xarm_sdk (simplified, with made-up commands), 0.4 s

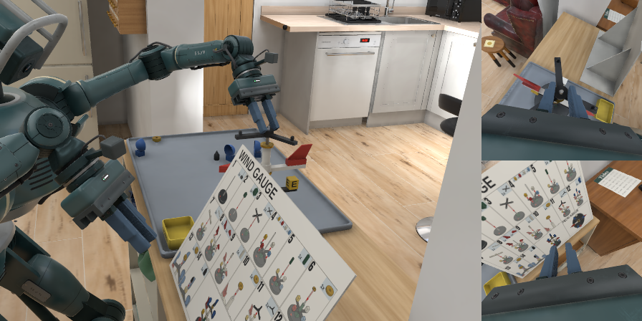R 403 -341 1046, 66 -12 -74, -17 -98 0, 16. L 604 105 1070, 39 -56 -73, -82 -57 0, 25. Base. Camera 540 -933 1450, 0 91 -41, 100 2 4
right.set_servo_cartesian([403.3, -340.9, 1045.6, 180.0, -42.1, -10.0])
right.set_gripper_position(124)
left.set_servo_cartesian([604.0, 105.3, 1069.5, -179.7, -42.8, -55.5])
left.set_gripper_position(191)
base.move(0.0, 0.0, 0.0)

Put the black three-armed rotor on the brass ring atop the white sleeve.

right.set_servo_cartesian([403.2, -340.9, 1045.6, 180.0, -42.1, -10.0])
left.set_servo_cartesian([603.9, 105.3, 1048.5, -179.8, -42.8, -55.5])
left.set_gripper_position(0)
